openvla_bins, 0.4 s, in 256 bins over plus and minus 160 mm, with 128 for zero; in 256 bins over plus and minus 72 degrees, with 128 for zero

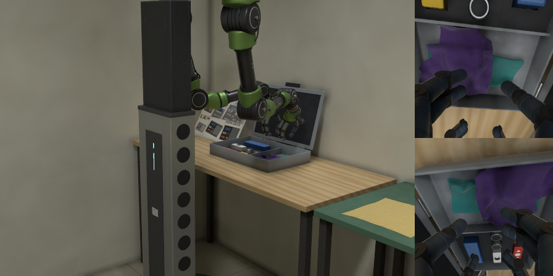R 390 -12 2537, -15 87 46, -80 17 -58, 42, tips 0 -30 145, 12 29 146, -12 29 147. L 329 -30 2609, 7 99 16, 78 -15 60, 43, tips 0 31 146, 12 -29 147, -12 -29 146. Base. Camera 712, 0 -97 -23

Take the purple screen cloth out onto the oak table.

121 130 120 125 141 134 68 128 133 127 128 125 127 128 124 127 128 146 136 130 128 130 77 128 125 127 128 130 127 128 130 128 128 128 128
